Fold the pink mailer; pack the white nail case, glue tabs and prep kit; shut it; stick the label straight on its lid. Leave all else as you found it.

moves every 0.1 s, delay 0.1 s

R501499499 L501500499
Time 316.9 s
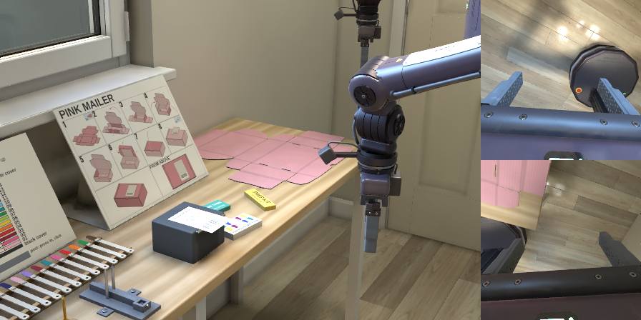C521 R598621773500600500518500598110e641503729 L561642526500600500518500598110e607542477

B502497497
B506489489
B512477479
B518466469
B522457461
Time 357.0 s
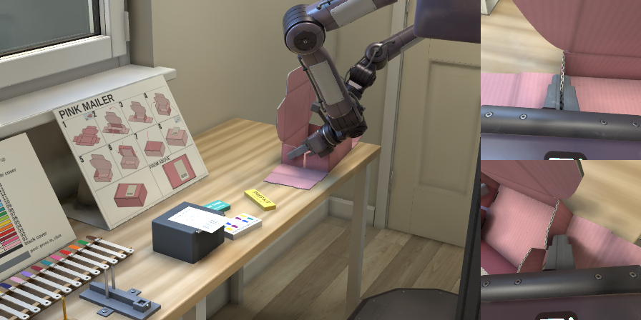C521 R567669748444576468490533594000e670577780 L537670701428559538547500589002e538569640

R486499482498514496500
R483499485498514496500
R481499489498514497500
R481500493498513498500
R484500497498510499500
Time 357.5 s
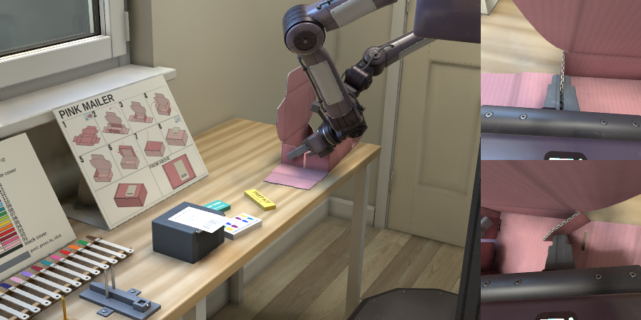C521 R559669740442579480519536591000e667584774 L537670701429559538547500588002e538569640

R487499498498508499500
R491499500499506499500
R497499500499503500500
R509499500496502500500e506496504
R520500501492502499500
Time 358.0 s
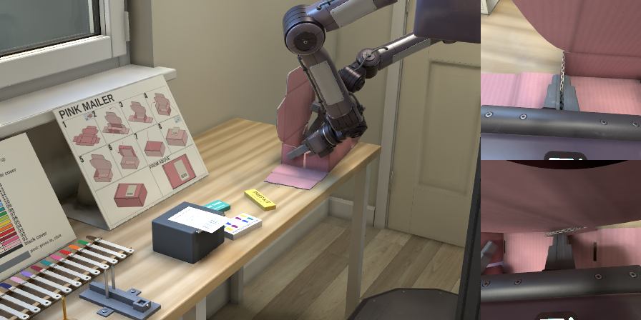C521 R553669739442580486532539586000e663588771 L537670701428559538546500589002e538569640

R525500506491500499500
R524500512491498500500
R520500517490497500500
R518500522491497499500
R522503529495498498500
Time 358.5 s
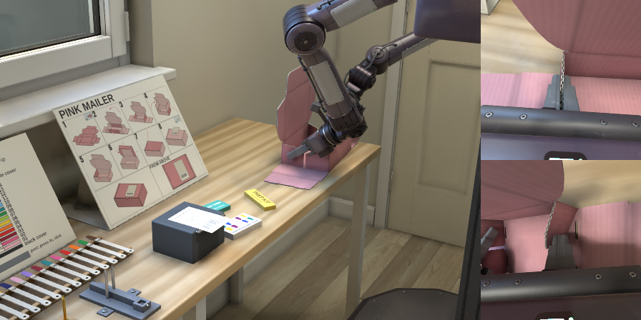C521 R565669744443577472532552579000e672582776 L537670701428559538546500589002e538569640

R527505534499499498500
R531506536500500497500
R531505536500500497500
R530505536500500497500
R529506535500501497500e506485508
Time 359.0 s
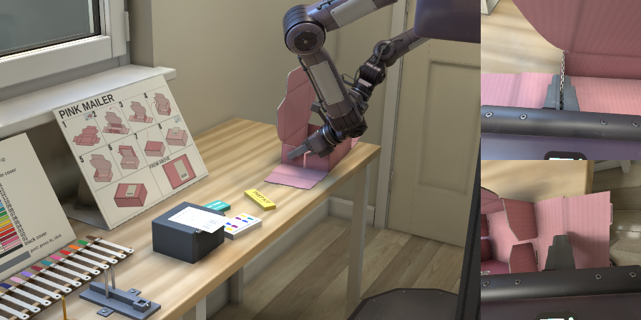C521 R580671763447578468534554577000e679574780 L537670701428559538546500589002e538569640

R530506536500501497500
R527504533500500498500
R516502519
hold
hold
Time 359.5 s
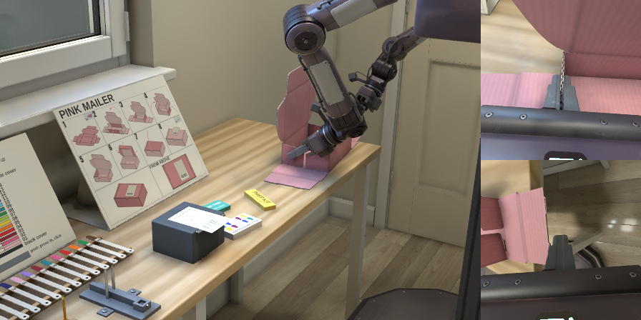C521 R593674781450580468536553576000e682568783 L537670701428559537546500589002e538569640

hold
hold
hold
R499499498
hold
hold
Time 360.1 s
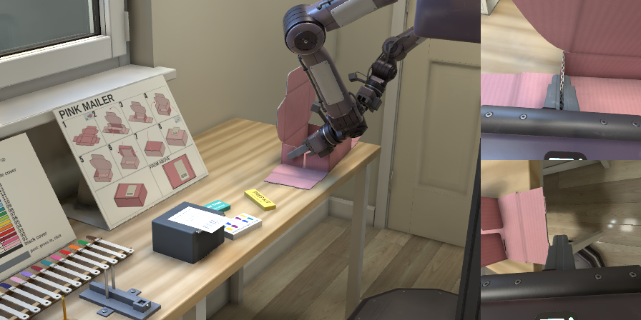C521 R593674780450580468536553576000e682568783 L537670701428559538546500589002e538569640

R499501498
R494508496
R488516493
R486519491500499499500
R486518491
